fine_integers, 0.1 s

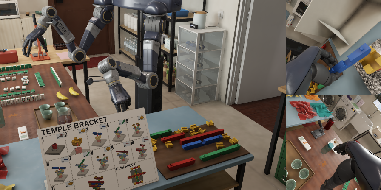R 521 -281 319, 0 0 -100, 100 0 0, 96, tips 15 -12 123, 21 106 124, 4 106 125, -13 107 122, -28 104 102. L 487 362 152, -15 7 -99, -39 -92 0, 13, tips 15 -33 124, 24 -61 125, 6 -61 125, -10 -42 56, -22 -42 51. Base. Camera 1340 1281 837, -67 -61 -42, -68 73 1
52096,-28091,31856,-22208,-22201,15,9600,1495,-1196,12309,2112,10564,12424,394,10618,12530,-1255,10668,12163,-2816,10435,10223,48696,36185,15247,-30324,6183,2565,1306,1498,-3270,12433,2384,-6054,12545,602,-6099,12496,-978,-4214,5597,-2200,-4192,5089,0,0,0

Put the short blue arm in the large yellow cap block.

52081,-28083,31849,-22200,-22195,21,9600,1493,-1193,12310,2112,10562,12425,393,10616,12531,-1256,10666,12164,-2816,10434,10224,51371,33986,14750,-30389,5989,2573,53,1625,-4834,11951,2241,-5170,12256,564,-5393,12213,-990,-4194,5621,-2168,-4193,5085,10,1,1
